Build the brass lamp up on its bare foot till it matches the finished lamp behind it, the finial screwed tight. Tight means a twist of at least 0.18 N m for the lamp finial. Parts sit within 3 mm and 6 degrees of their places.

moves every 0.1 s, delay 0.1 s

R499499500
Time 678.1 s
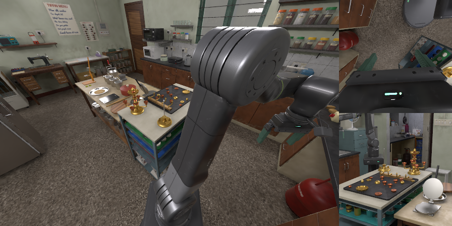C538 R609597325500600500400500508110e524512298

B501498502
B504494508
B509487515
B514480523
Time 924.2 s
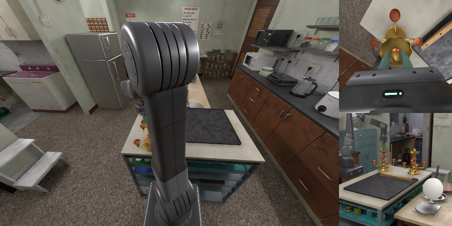C538 R469614379500600500571500570032e496511301

hold
R501500499500475500500
R501500499500450500500
R501499499500442500500
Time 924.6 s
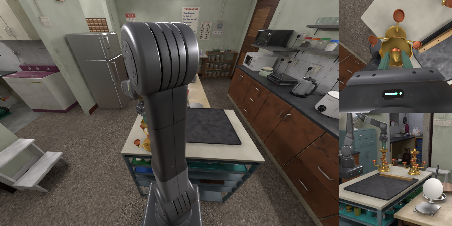C538 R469614378500600500551500586032e496511301

R501499500500441500500
R500500500500441500500
R500500500500441500500
R501499499500441500500
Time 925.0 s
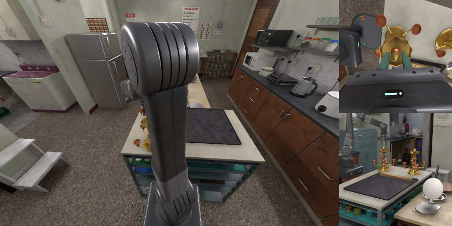C538 R469614379500600500466500594032e496511301

R501499499500441500500
R501500499500441500500
R500500500500441500500
R500500500500441500500
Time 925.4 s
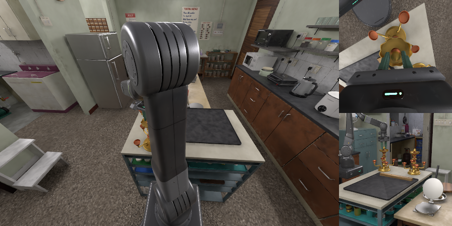C538 R469614378500600500405500533032e496511301

R500500499500441500500
R501500499500441500500
R501499500500441499500
R501499500500441499500
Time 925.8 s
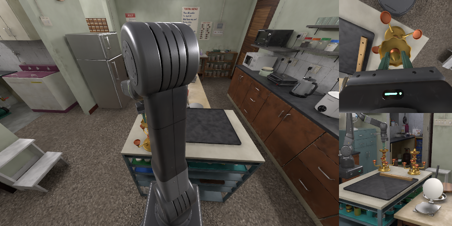C538 R469614378500600500415500447032e496511301

R500500499500441500500
R500500499500441500500
R501499500500441500500
R501499500500441500500
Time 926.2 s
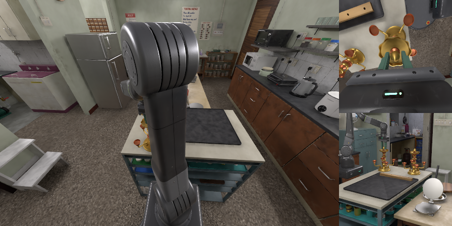C538 R469614378500600500488500401032e496511301

R501500500500441500500
R500500499500441500500
R500500499500441500500
R501499499500441500500
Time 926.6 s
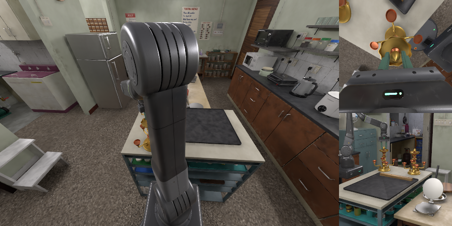C538 R469614378500600500569500428032e496511301

R501499500500441500500
R501500500500441500500
R500500500500445500467
R500499499500465500500
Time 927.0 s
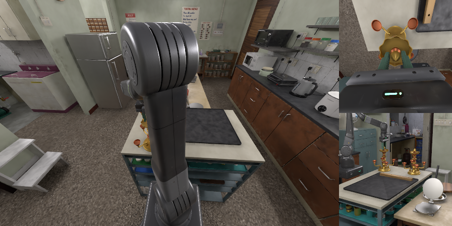C538 R469614378500600500600500508032e496511301

hold
hold
R500500499500500500500
hold
hold
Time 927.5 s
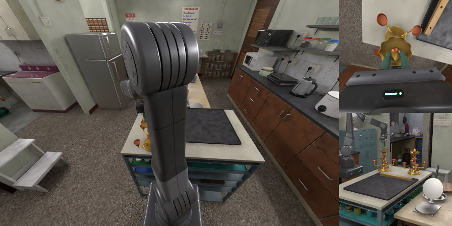C538 R469614378500600500596500529025e496511301

R500500499500525500500
R500500499500550500500
R500500499500559500500
R500500499500559500500
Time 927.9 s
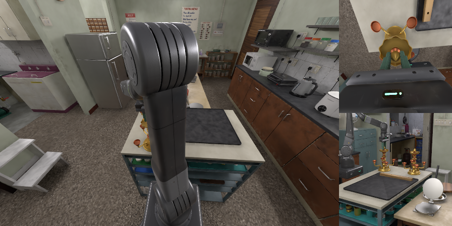C538 R469614378500600500600500493025e496511301

R500500499500559500500
R500500499500559500500
R500500499501559500500
R500500499501559500500
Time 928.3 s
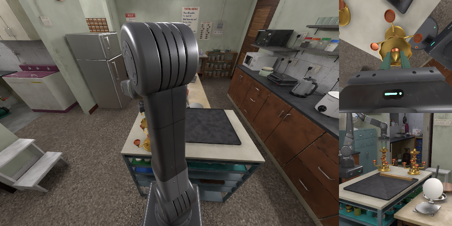C538 R469614378500600500548500412025e496511301

R500500499500559500500
R500500499500559500500
R500500499500559500500
R500500499500560500500
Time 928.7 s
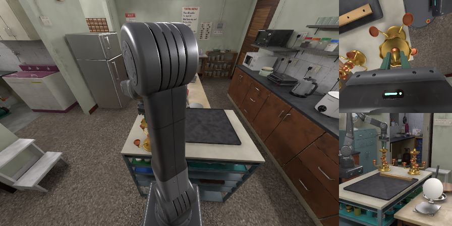C538 R469614379500600500462500408025e496511301

R500500499500560500500
R500500499501559500500
R500500499501559500500
R500500499500559500500
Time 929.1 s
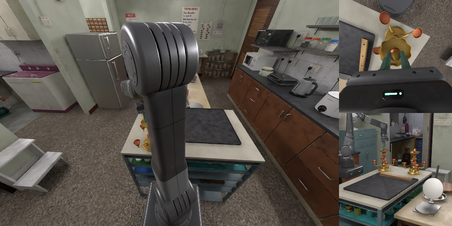C538 R469614379500600500404500472025e496511301

R500500499500559500500
R500500499500559500500
R500500499500559500500
R500500499500559500500
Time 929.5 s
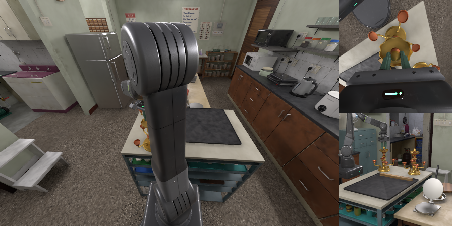C538 R469614379500600500418500557025e496511301

R500500499500559500500
R500500499500559500500
R500500499500560500500
R500500499500560500500
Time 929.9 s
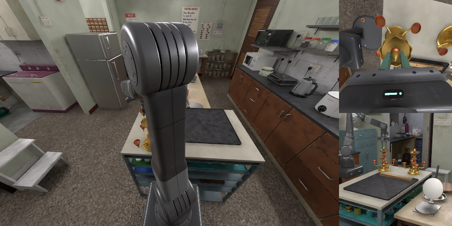C538 R469614379500600500493500600025e496511301

R500500499500559500500
R500500499500555500514
R500500499500534500508
R500500499500512500500
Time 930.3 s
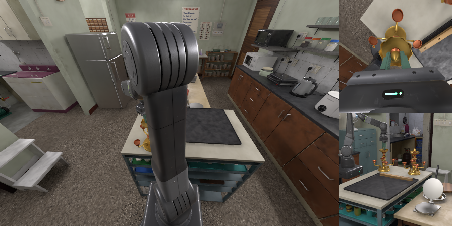C538 R469614379500600500568500573025e496511301

hold
hold
hold
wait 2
R501499500500476500500
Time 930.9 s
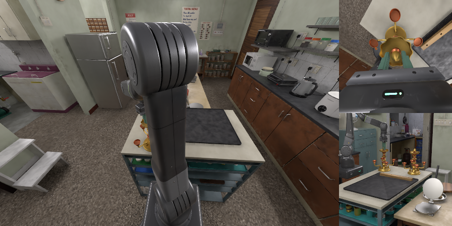C538 R469614378500600500571500570033e496511301

R501499500500451500500
R500500499500441500500
R500500499500441500500
R501500500500441500500
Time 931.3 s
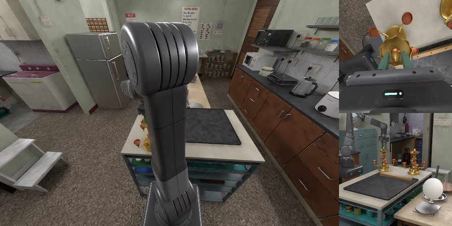C538 R469614378500600500521500598033e496511301

R501499500500441500500
R500499499500441500500
R500499499500441500500
R501500500500441500500
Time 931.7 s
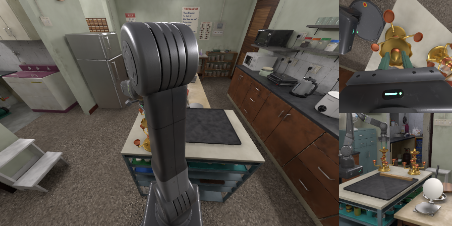C538 R469614378500600500437500578033e496511301

R501500500500441500500
R501500499500441500500
R500500499500441500500
R500500499499441500500
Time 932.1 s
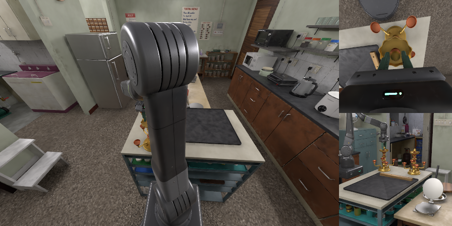C538 R469614378500600501400500500033e496511301

R501500500499441500500
R501499500500441500500
R501499500501441500500
R500499499500441500500
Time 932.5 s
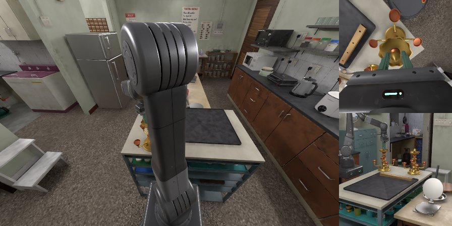C538 R469614378500600500437500422033e496511301

R500500499500441500500
R500500500500441500500
R501500500500441500500
R501500499500441500500
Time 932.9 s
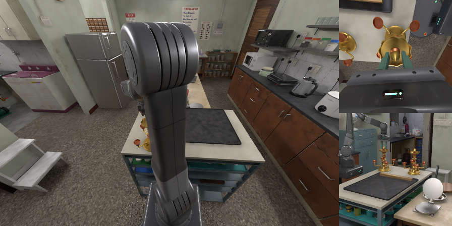C538 R469614378500600500521500402033e496511302

R501499499500441500500
R501499500500441500500
R500500500500441500500
R500500499500441500500
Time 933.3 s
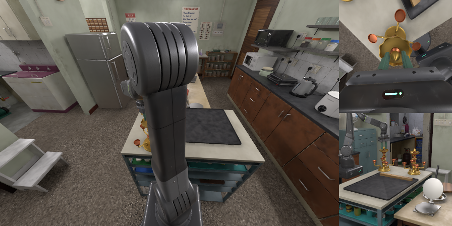C538 R469614378500600500589500455033e496511302

R501499499500445501467
R501499500500466501500
R501500500500488500500
hold
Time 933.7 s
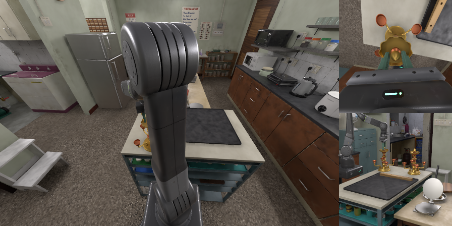C538 R469614378500600500597500526033e496511301

R500500499
hold
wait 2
R500500499500524500500
R500500499500549500500
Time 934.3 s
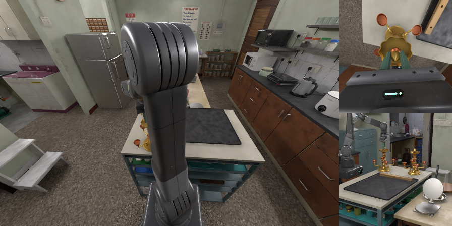C538 R469614378500600500597500523025e496511301

R500500499500559500500
R500500499500559500500
R500500499500559500500
R500500499500559500500
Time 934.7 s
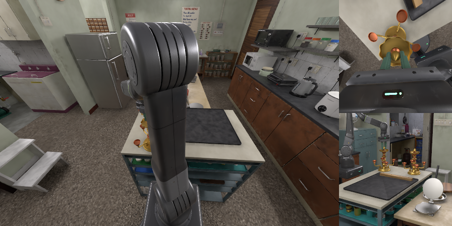C538 R469614378500600500581500441025e496511301

R500500499500559500500
R501500499500559500500
R501500499500559500500
R501500499500559500500
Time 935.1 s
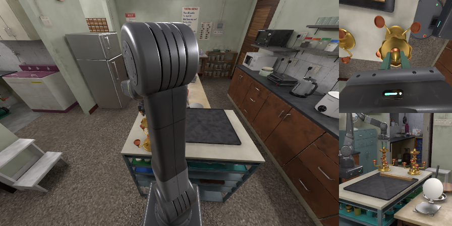C538 R469614378500600500505500400025e496511301

R500500499500559500500
R500500499500559500500
R500500499500559500500
R500500499500560500500
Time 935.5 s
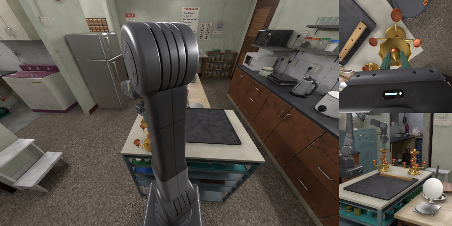C538 R469614379500600500425500433025e496511301

R500500499500560500500
R500500499500559500500
R500500499500559500500
R500500499500559500500
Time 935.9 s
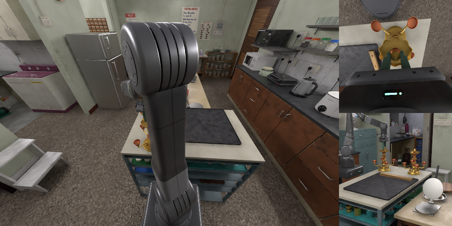C538 R469614379500600500401500517025e496511301

R500500499500559500500
R500500499500559500500
R500500499500559500500
R500500499500559500500
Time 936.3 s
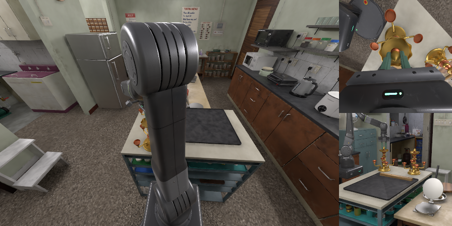C538 R469614379500600500451500587025e496511301

R500500499500559500500
R500500499500559500500
R500500499500559500500
R500500499500555500515
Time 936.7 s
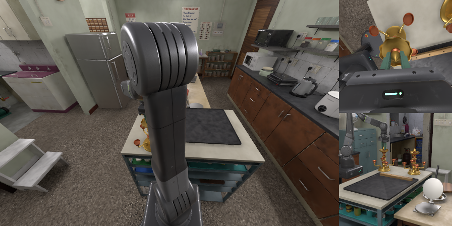C538 R469614379500600500537500593025e496511302

R500500499500535500508
hold
R500500499500502500500
hold
